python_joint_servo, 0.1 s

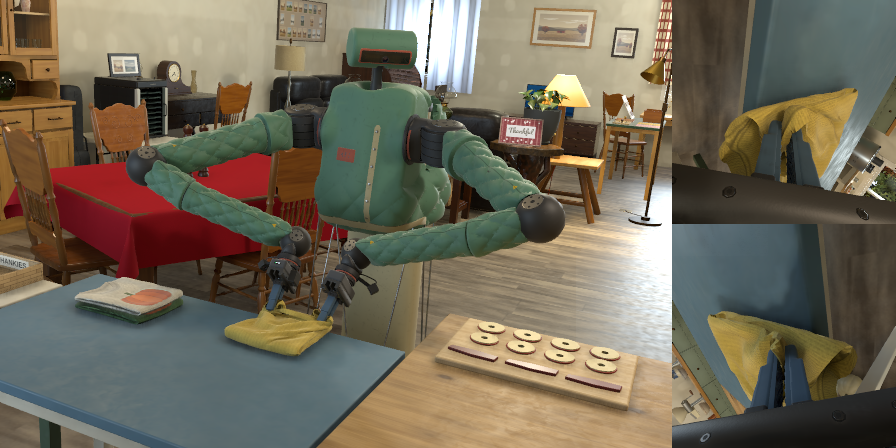R joints 79 33 -116 130 16 -83 22, 608 -24 34, 71 8 -70, -71 0 -71, 5. L joints 79 47 -117 134 11 -75 17, 603 129 33, 71 -9 -70, 70 -1 71, 8. Torso joints 705. Base. Camera 2171 892 746, -87 -41 -25, -44 90 6
right.servo_j([1.381, 0.573, -2.022, 2.266, 0.273, -1.445, 0.382])
right.gripper.move(0.005)
left.servo_j([1.378, 0.819, -2.048, 2.342, 0.185, -1.311, 0.289])
left.gripper.move(0.008)
torso.move(0.705)
base.move(0.000, 0.000, 0.000)

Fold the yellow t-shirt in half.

right.servo_j([1.355, 0.566, -2.038, 2.242, 0.239, -1.433, 0.392])
right.gripper.move(0.000)
left.servo_j([1.350, 0.809, -2.060, 2.315, 0.151, -1.299, 0.302])
torso.move(0.726)
